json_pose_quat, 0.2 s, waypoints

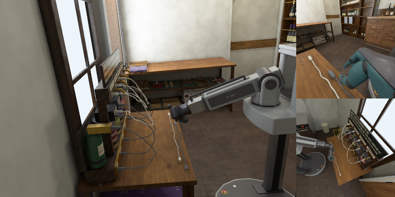R 499 -315 68, 26 -59 -76, -89 -44 4, 8, tips 15 28 121, 15 67 123, 6 37 87, -8 31 79, -18 32 71. Base. Camera 686 1162 798, 2 -94 -34, -100 1 -8
{"arm": {"position": [0.499, -0.315, 0.068], "rotation": [0.197, 0.801, -0.489, 0.285], "gripper": 0.008, "thumb": [0.015, 0.028, 0.121], "index": [0.015, 0.067, 0.123], "middle": [0.006, 0.037, 0.087], "ring": [-0.008, 0.031, 0.079], "little": [-0.018, 0.032, 0.071]}, "base": [0.000, 0.000, 0.000]}

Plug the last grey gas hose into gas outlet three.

{"arm": {"position": [0.502, -0.325, 0.061], "thumb": [0.015, 0.028, 0.122], "ring": [-0.008, 0.032, 0.078], "little": [-0.017, 0.032, 0.070]}}
